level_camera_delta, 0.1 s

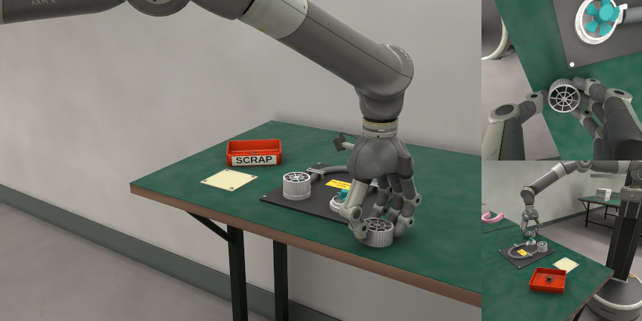R 223 476 887, 0 100 0, 83 0 56, 52, tips 0 -34 175, 30 27 177, 0 41 178, -30 27 177. Camera 508, -2 36 93, 100 5 0

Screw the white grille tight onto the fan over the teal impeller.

R500498500500500500485t500521494i500492498m500476495r500492498
